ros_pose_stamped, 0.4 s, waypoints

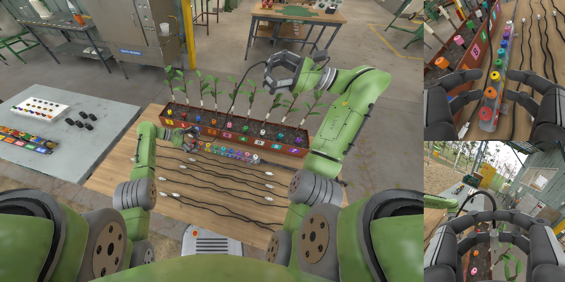R 541 -163 1296, 41 91 -7, 81 -34 48, 0, tips 18 -7 130, 18 6 131, -18 11 128, -18 -12 127. L 539 71 909, 12 -86 -49, -95 5 -31, 34, tips 18 25 130, 18 -25 131, -18 -25 131, -18 25 131. Base. Head 0 55. Camera 106 0 1531, 57 0 -82, 0 -100 0
right_pose: {position: {x: 0.5409, y: -0.1626, z: 1.2963}, orientation: {x: -0.498, y: -0.534, z: -0.648, w: 0.217}}
right_gripper: {position: 0.0000}
right_thumb: {thumb_x: 0.0183, thumb_y: -0.0069, thumb_z: 0.1302}
right_index: {index_x: 0.0184, index_y: 0.0064, index_z: 0.1310}
right_middle: {middle_x: -0.0184, middle_y: 0.0107, middle_z: 0.1275}
right_ring: {ring_x: -0.0184, ring_y: -0.0118, ring_z: 0.1272}
left_pose: {position: {x: 0.5386, y: 0.0712, z: 0.9093}, orientation: {x: 0.536, y: -0.676, z: 0.435, w: 0.258}}
left_gripper: {position: 0.0339}
left_thumb: {thumb_x: 0.0184, thumb_y: 0.0252, thumb_z: 0.1304}
left_index: {index_x: 0.0184, index_y: -0.0247, index_z: 0.1308}
left_middle: {middle_x: -0.0184, middle_y: -0.0247, middle_z: 0.1308}
left_ring: {ring_x: -0.0184, ring_y: 0.0248, ring_z: 0.1307}
base: {forward: 0.0000, left: 0.0000, turn_left: 0.000}
head: {pan: 0.001, tilt: 0.958}

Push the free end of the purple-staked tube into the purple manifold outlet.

right_pose: {position: {x: 0.5481, y: -0.1263, z: 1.3813}, orientation: {x: -0.484, y: -0.522, z: -0.657, w: 0.247}}
right_gripper: {position: 0.0002}
right_thumb: {thumb_x: 0.0181, thumb_y: 0.0169, thumb_z: 0.1077}
right_index: {index_x: 0.0184, index_y: -0.0295, index_z: 0.0930}
right_middle: {middle_x: -0.0184, middle_y: -0.0209, middle_z: 0.0993}
right_ring: {ring_x: -0.0184, ring_y: 0.0212, ring_z: 0.0993}
left_pose: {position: {x: 0.5262, y: 0.0427, z: 0.9216}, orientation: {x: 0.523, y: -0.638, z: 0.453, w: 0.337}}
left_thumb: {thumb_x: 0.0184, thumb_y: 0.0253, thumb_z: 0.1304}
left_index: {index_x: 0.0184, index_y: -0.0250, index_z: 0.1309}
left_middle: {middle_x: -0.0184, middle_y: -0.0250, middle_z: 0.1309}
left_ring: {ring_x: -0.0184, ring_y: 0.0250, ring_z: 0.1309}
